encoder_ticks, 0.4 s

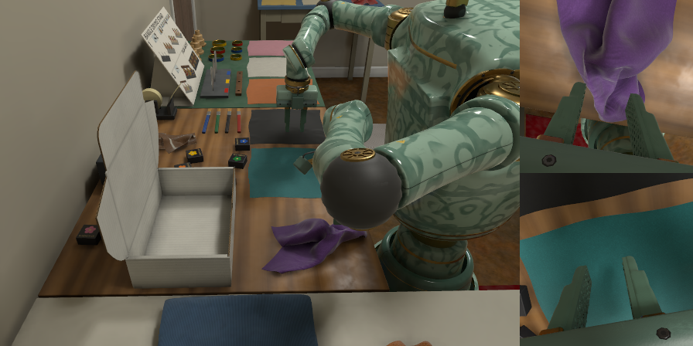R joints 98 65 -101 137 108 -98 13, 358 -253 93, 1 0 -100, -100 2 -1, 32. L joints 103 38 -107 143 107 -94 134, 301 134 96, -1 0 -100, 0 -100 0, 40. Torso joints 265. Base. Camera 470 786 648, -1 -82 -57, -100 1 0
3157,2791,899,3601,3280,934,2196,32,3219,2483,826,3671,3265,973,3569,40,265,0,0,2048

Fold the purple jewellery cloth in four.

3157,2784,898,3600,3280,934,2202,32,3209,2529,851,3636,3289,956,3311,37,265,0,0,2048
